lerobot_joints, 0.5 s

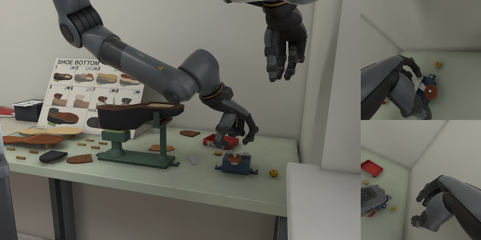R joints 8 47 -45 129 11 -71 50, 463 -123 272, -1 0 -100, 97 23 -1, 32, tips 17 22 124, 26 71 125, 6 71 124, -13 40 66. L joints 20 20 -76 85 -14 -65 87, 443 -24 84, 0 0 -100, -100 2 0, 28, tips 17 -16 108, 27 -77 109, 6 -43 75, -13 -40 67. Torso joints 872. Camera -98 -533 338, 57 78 -25, 81 -59 1
{"right_j1.pos": 8.5, "right_j2.pos": 46.9, "right_j3.pos": -45.1, "right_j4.pos": 128.9, "right_j5.pos": 10.8, "right_j6.pos": -70.9, "right_j7.pos": 49.7, "right_grip.pos": 34, "right_thumb_x.pos": 16.6, "right_thumb_y.pos": 22.2, "right_thumb_z.pos": 123.9, "right_index_x.pos": 25.7, "right_index_y.pos": 71.1, "right_index_z.pos": 124.8, "right_middle_x.pos": 5.6, "right_middle_y.pos": 70.9, "right_middle_z.pos": 124.5, "right_ring_x.pos": -13.1, "right_ring_y.pos": 40.3, "right_ring_z.pos": 66.3, "left_j1.pos": 20.4, "left_j2.pos": 20.2, "left_j3.pos": -75.6, "left_j4.pos": 85.5, "left_j5.pos": -13.8, "left_j6.pos": -64.6, "left_j7.pos": 87.2, "left_grip.pos": 29, "left_thumb_x.pos": 17.2, "left_thumb_y.pos": -16.0, "left_thumb_z.pos": 107.6, "left_index_x.pos": 26.7, "left_index_y.pos": -76.6, "left_index_z.pos": 108.8, "left_middle_x.pos": 5.6, "left_middle_y.pos": -43.5, "left_middle_z.pos": 75.0, "left_ring_x.pos": -13.1, "left_ring_y.pos": -40.3, "left_ring_z.pos": 66.8, "t1.pos": 872.4}

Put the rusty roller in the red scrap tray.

{"right_j1.pos": 8.5, "right_j2.pos": 46.9, "right_j3.pos": -45.1, "right_j4.pos": 128.9, "right_j5.pos": 10.8, "right_j6.pos": -70.9, "right_j7.pos": 49.7, "right_grip.pos": 34, "right_thumb_x.pos": 16.5, "right_thumb_y.pos": 22.3, "right_thumb_z.pos": 123.9, "right_index_x.pos": 26.2, "right_index_y.pos": 71.4, "right_index_z.pos": 124.9, "right_middle_x.pos": 5.6, "right_middle_y.pos": 71.3, "right_middle_z.pos": 125.1, "right_ring_x.pos": -13.4, "right_ring_y.pos": 41.0, "right_ring_z.pos": 65.7, "left_j1.pos": 19.8, "left_j2.pos": 17.1, "left_j3.pos": -76.7, "left_j4.pos": 76.7, "left_j5.pos": -16.5, "left_j6.pos": -59.1, "left_j7.pos": 90.4, "left_grip.pos": 10, "left_thumb_x.pos": 17.2, "left_thumb_y.pos": -28.6, "left_thumb_z.pos": 107.6, "left_index_x.pos": 25.5, "left_index_y.pos": -62.9, "left_index_z.pos": 108.8, "left_middle_x.pos": 5.6, "left_middle_y.pos": -43.5, "left_middle_z.pos": 75.1, "left_ring_x.pos": -13.1, "left_ring_y.pos": -40.3, "left_ring_z.pos": 66.9, "t1.pos": 872.4}
